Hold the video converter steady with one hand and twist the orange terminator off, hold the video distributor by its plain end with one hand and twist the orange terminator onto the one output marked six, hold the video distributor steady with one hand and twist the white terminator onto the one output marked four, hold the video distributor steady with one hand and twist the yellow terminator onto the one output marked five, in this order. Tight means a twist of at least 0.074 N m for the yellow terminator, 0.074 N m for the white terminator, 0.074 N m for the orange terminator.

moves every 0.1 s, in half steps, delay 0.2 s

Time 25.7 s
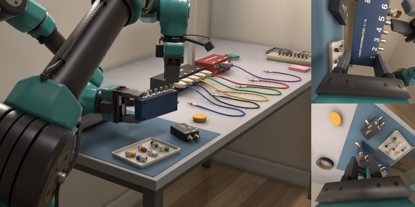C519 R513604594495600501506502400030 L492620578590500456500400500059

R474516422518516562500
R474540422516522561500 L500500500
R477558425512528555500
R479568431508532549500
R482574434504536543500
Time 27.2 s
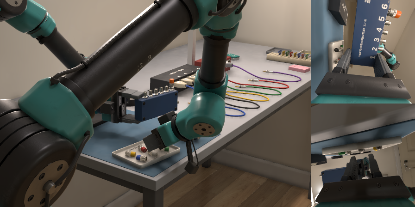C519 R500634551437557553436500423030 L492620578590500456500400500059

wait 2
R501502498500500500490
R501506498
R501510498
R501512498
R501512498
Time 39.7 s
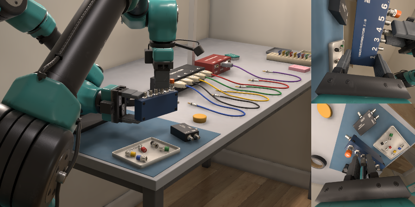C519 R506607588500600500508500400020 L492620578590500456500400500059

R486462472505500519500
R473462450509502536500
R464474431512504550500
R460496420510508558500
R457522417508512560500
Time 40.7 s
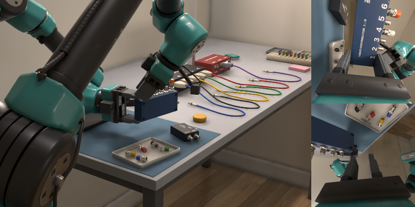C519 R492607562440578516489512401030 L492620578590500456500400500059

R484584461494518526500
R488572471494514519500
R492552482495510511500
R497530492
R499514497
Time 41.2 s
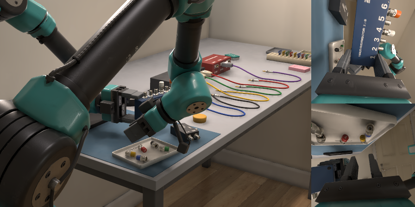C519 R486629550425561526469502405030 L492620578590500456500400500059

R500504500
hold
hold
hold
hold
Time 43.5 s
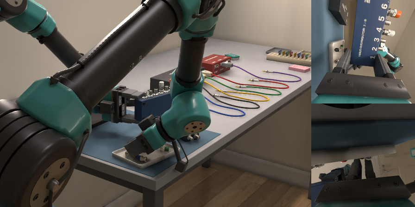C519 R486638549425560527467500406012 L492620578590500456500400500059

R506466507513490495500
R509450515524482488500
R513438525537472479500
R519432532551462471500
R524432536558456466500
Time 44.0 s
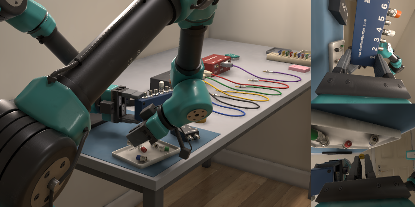C519 R487630551426562527477515404012 L492620578590500456500400500059

R524434540560454464500
R526438541560452464500
R526444541558450464500
R526450541556450460500
R527454544556450460500
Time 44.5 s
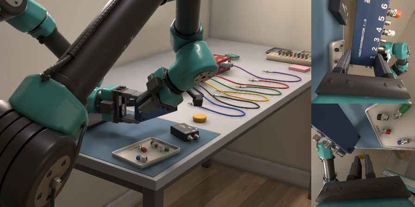C519 R494612562435568533529563428012 L492620578590500456500400500059

R527460544554448460500
R528466542552448459500
R527472544553446457500
R527480544548446457500
R527488544546444456500
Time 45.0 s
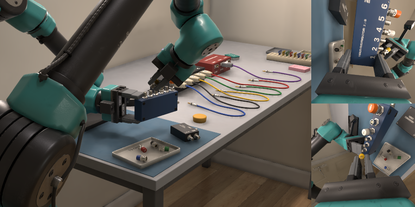C519 R502600574444573540577564492012 L492620578590500456500400500059

R527494544544444456500
R527504544542446457500
R526510541538450460500
R520518530528462468500
R513518521518476477500
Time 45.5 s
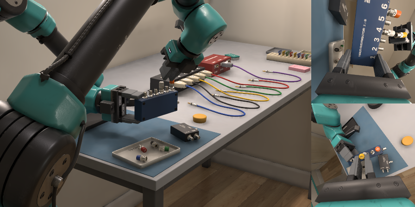C519 R510599586453577544581519555012 L492620578590500456500400500059

R506514511509488489500
R501508503503496497500
hold
R500502500
hold
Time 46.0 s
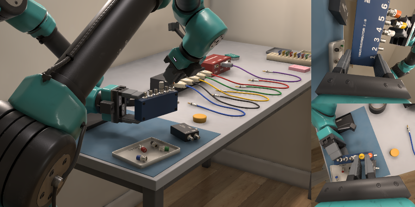C519 R512602590456578545572500569012 L492620578590500456500400500059

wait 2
R500502500502500501500
R500506500505500504500
R499510497507500509500
R499512497509500510500
R500514500508500508500
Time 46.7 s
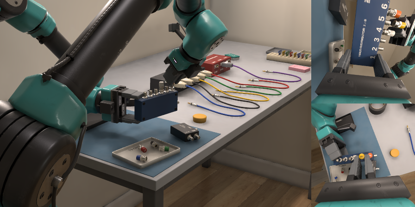C519 R512603590456577546572500569012 L492620578590500456500400500059

R502512501507500505500
R500508500503500503500
R500506500
R500504500
hold
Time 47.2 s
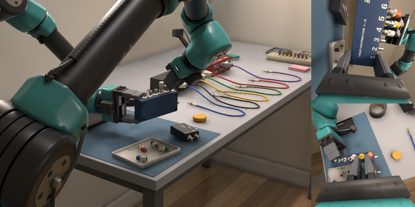C519 R512606589450570551572501569012 L492620578590500456500400500059

hold
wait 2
R500500500500500500510
R500502500500500500506
R500502500
hold
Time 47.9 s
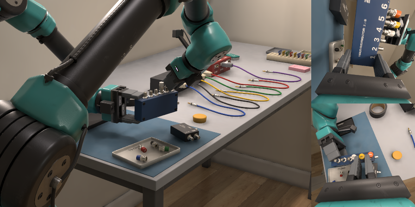C519 R512606589450570551572501569016 L492620578590500456500400500059

R497500501498500499500
R497496501497500497500
R494492504493500495510
R492488510490500492500
R488486514488500486500
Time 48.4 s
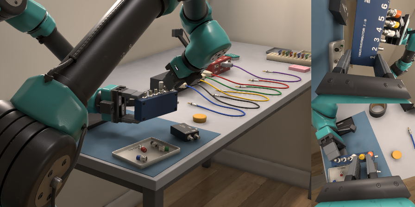C519 R512606589452572550573501569019 L492620578590500456500400500059

R485484515484500482500
R485484515483498484500
R486486514485494485500
R488490508488482486500
R490492502491464490500
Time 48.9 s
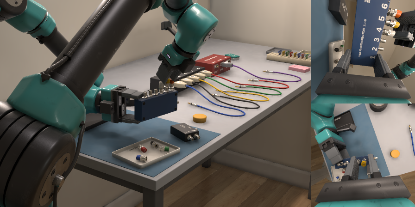C519 R509602593461583539572501570028 L492620578590500456500400500059

R494496500496446494500
R493500495499430497500
R496502490500420500500
R498500488499416502500
R500502489499422502500
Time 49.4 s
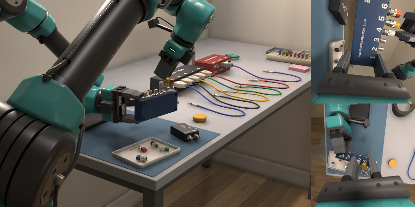C519 R506600593454588514531501595028 L492620578590500456500400500059

R499506491500432500500
R500506494500450500500
R499506497498470499500
R499506497498486499500
R498504499
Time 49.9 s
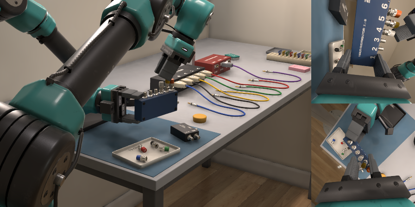C519 R506601591453587486473500596028 L492620578590500456500400500059

hold
hold
R500502500
hold
hold
hold
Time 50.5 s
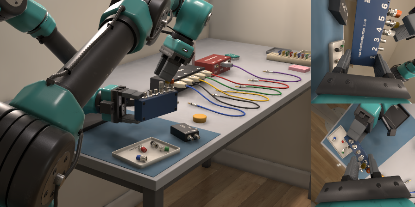C519 R506602590455587483467501594028 L492620578590500456500400500059

R499498502502498501500
R499498502504494502472
hold
hold
hold
hold
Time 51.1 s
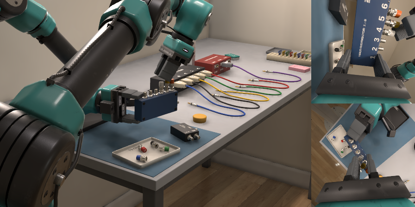C519 R506602591454587483464499593016 L492620578590500456500400500059

hold
hold
R500500500500508500500
R499500502500520500500
R498498504499540502500
R499498508499560502500
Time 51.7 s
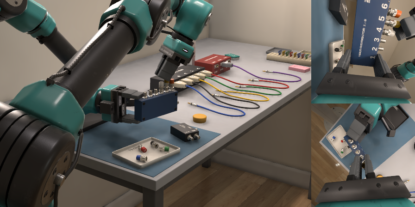C519 R506602591454587484467500594012 L492620578590500456500400500059

R500498511500576500500
R502498512500586500500
R504498510500590500500
R507498509500590500500
R505498509500584500500
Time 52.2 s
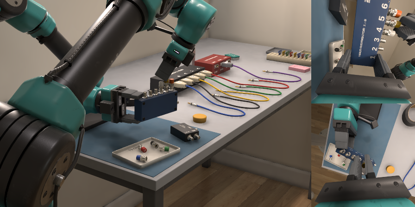C519 R506602593453587512526500597012 L492620578590500456500400500059

R506500507500576500500
R505504504500558500500
R503506503500538500500
R503508503500532500500
R504508502500532500500
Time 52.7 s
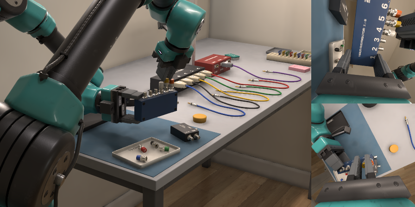C519 R508602595473587541584500554012 L492620578590500456500400500059

R504508502500538500500
R506508502499542502500
R506506500497542501500
R504506500498540499500
R504502502500538500500
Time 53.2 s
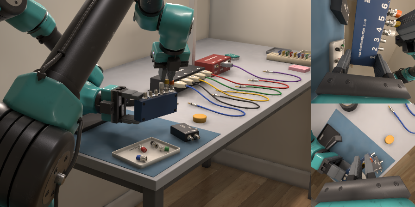C519 R509603596489587548598501522012 L492620578590501456501400501059

R504502502500536500500
R504502500500538500500
R504502500502538501500
R504502500502538501500
R507502499499544502500
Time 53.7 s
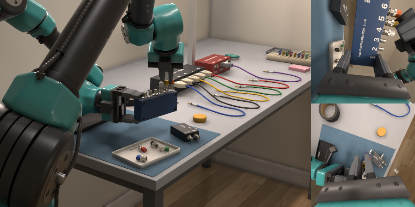C519 R510603596507587548599500485012 L492620578590500456500400500059

R507502499499556502500
R508502497500562500500
R508502497500566500500
R509502495499566502500
R505500493499566502500
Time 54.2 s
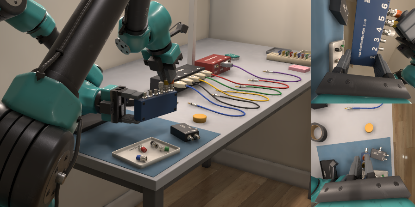C519 R512603595528587540582500442012 L492620578590500456500400500059

R505500493500564500500
R505502493500562500500
R503502493500558500500
R502500494500550500500
R502500496500542500500
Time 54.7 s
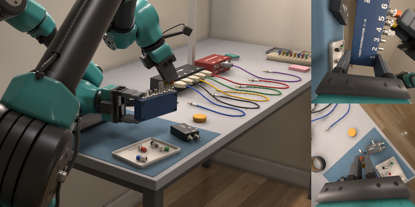C519 R513603593545588517534501406012 L492620578590500456500400500059

R500500496500536500500
R499500497498528499500
R501500498498520499500
R501500498500512500500
hold
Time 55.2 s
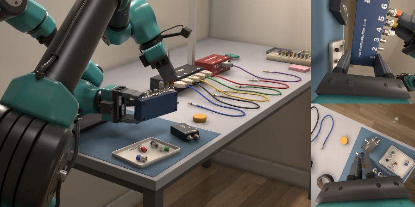C519 R513603592548588499497501400011 L492620578590500456500400500059

L501498498501500498500
hold
hold
R502502501500506500500
R500502500500512500500
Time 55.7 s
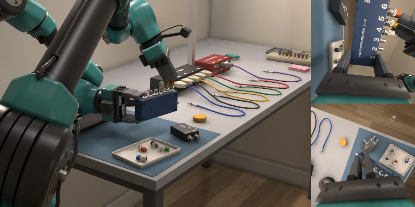C519 R513603591548588496492500400011 L492620578590500456500400500059

R501500498500516500500
R501500498500520500500
R501500498500518500500
R500500500500514500500
R500500500
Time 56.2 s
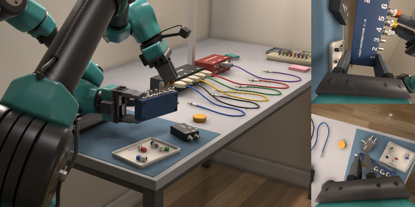C519 R513603591547588491481500402012 L492620578590500456500400500059

hold
hold
R500502500502504501510
R500502500502504501505
L499498502
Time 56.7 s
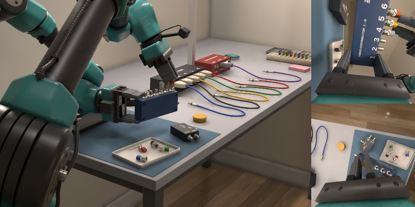C519 R513603591547588488476500403012 L492620578590500456500400501059

hold
R500500500
R501494498 L500498500501500498500
R503488499498500504523 L498496499502502501500
R513476499501500513500 L495492496505508515500
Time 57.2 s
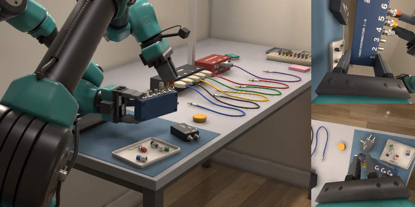C519 R513603591546588488474501403017 L492620578590500456500400500059

R529466499504502526500 L490484492507516531500
R545458495510502543500 L484476487512524548500
R554458496514500556500 L478474486516528565500
R551462497516500550500 L475474487523524575500
R535474499513498536500 L472480490529516575500
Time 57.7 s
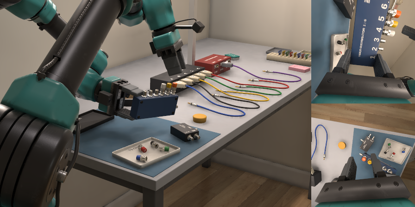C519 R519596590528596491473499404040 L490617577581523446523403494059

R520484500508498518500 L471482492536510574500
R507496499501500507500 L469486496542504572500
L469490496548500566500
L471496497552498558500
L474500500552496548500
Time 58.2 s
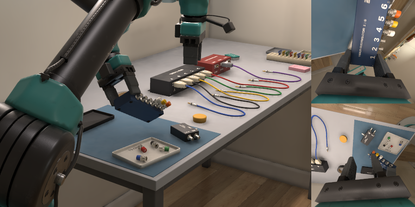C519 R527590590500600500474500403040 L481612574535582454578448466059

L476504501552496537500
L477510499549498527500
L477516497547500517500
L479522498542500509500
L483526495537500500500
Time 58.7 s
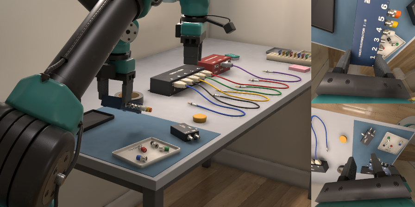C519 R527590590499600500474500403040 L474613574496600499591504458059

L483534495529500493500
L483540493523500486500
L484548491515498480500
L485554489506496476500
L484558491501496477500
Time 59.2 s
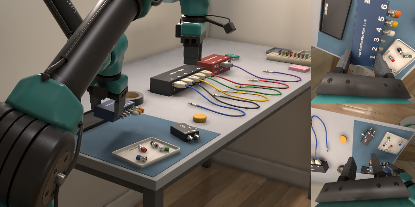C519 R527590590499600500474500403040 L469621574497595531591515462059

L488556493499496482500
R502500501 L494546493498498488500
L497532497
L498520499
L499508502501498498520
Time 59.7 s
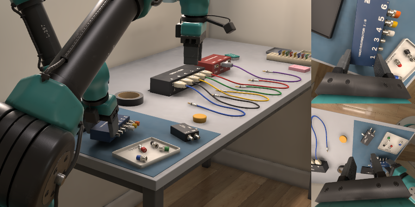C519 R528590590500600500474500403040 L466635571512594533594500465059

L499504502500498500500
hold
hold
hold
hold
